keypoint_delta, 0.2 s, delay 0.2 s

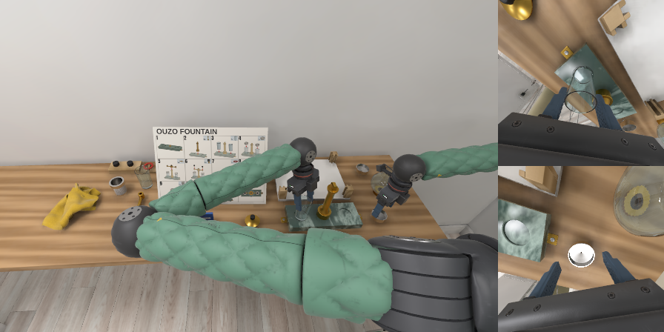R 513 755 568, 0 100 0, 83 0 56, 78. L 212 712 557, 17 96 -20, 75 0 66, 52. Base. Camera 816, 2 69 72, 100 -2 0

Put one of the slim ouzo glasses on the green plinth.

R500500500 L499500500511501509490501491 B500500500
